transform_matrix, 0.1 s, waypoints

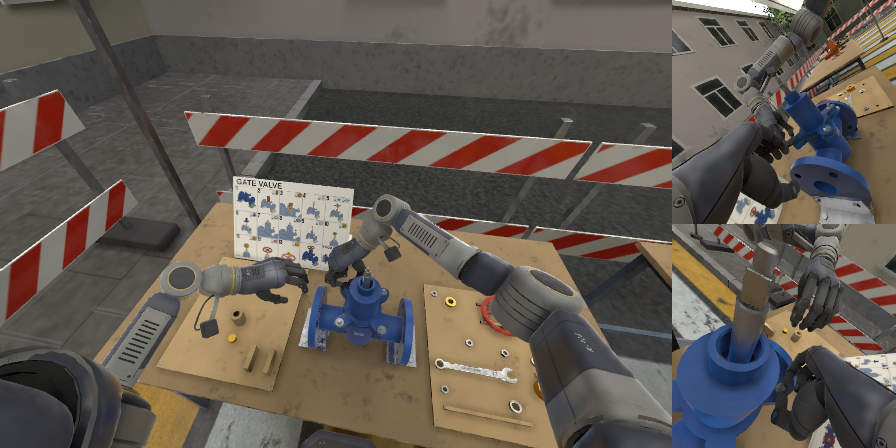R 480 53 898, -19 -5 -98, -30 95 0, 6, tips 18 31 106, 18 60 108, 7 44 67, -10 41 59, -22 40 54. L 411 168 943, 22 -40 -89, -44 78 -46, 40, tips 15 -19 124, 21 -74 125, 4 -74 125, -12 -75 122, -28 -77 109. Base. Camera 114 15 1490, 70 12 -70, 17 -99 0
right matrix: -0.935 -0.302 -0.185 0.480 -0.297 0.953 -0.055 0.053 0.193 0.004 -0.981 0.898; gripper: 0.006; thumb: 0.018 0.031 0.106; index: 0.018 0.060 0.108; middle: 0.007 0.044 0.067; ring: -0.010 0.041 0.059; little: -0.022 0.040 0.054
left matrix: -0.873 -0.435 0.222 0.411 -0.488 0.777 -0.398 0.168 0.001 -0.455 -0.890 0.943; gripper: 0.040; thumb: 0.015 -0.019 0.124; index: 0.021 -0.074 0.125; middle: 0.004 -0.074 0.125; ring: -0.012 -0.075 0.122; little: -0.028 -0.077 0.109
base: 0.000 0.000 0.000

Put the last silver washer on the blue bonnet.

right matrix: -0.935 -0.302 -0.185 0.479 -0.297 0.953 -0.055 0.053 0.193 0.004 -0.981 0.897; gripper: 0.011; thumb: 0.018 0.027 0.106; index: 0.018 0.063 0.107; middle: 0.007 0.044 0.066; ring: -0.011 0.042 0.058; little: -0.022 0.040 0.055
left matrix: -0.873 -0.435 0.222 0.411 -0.488 0.777 -0.397 0.167 0.001 -0.455 -0.891 0.943; gripper: 0.039; thumb: 0.015 -0.020 0.124
